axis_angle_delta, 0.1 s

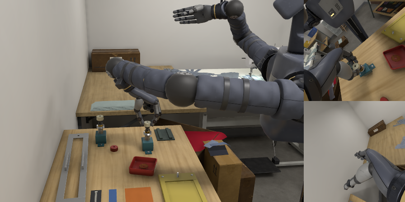R 463 -291 461, 91 37 -17, 37 -93 -4, 96, tips 15 -12 123, 21 106 124, 4 106 125, -13 107 122, -28 104 102. L 534 51 106, 0 -1 -100, 98 21 0, 18, tips 16 -30 124, 24 -64 125, 6 -63 125, -10 -43 56, -22 -42 51. Base. Camera 345 1055 545, 16 -93 -33, -98 -17 1

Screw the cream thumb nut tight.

right position: -0.1 -0.1 0.0; rotation: 0.57 -0.82 0.08 0.1
left position: -0.1 0.0 0.1; rotation: 0.79 -0.21 0.57 0.9; gripper: 0.3; thumb: 0.0 -0.7 -0.2; index: 0.0 0.3 -0.1; middle: 0.0 0.3 -0.1; ring: 0.0 0.0 0.0; little: 0.1 0.1 0.0
base: 0.0 0.0 0.0
